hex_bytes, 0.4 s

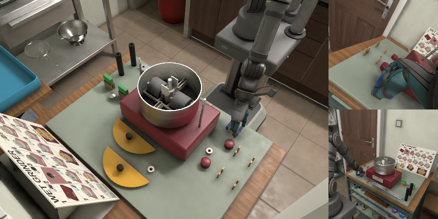R 269 792 490, 18 96 -21, -65 -4 -76, 30, tips 13 10 104, 13 69 105, 6 36 62. Base. Camera 828, 0 81 59, 100 0 0

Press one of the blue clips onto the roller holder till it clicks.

7FB80780A800800800B5F80084E8047FC7C17F9800800800800800800
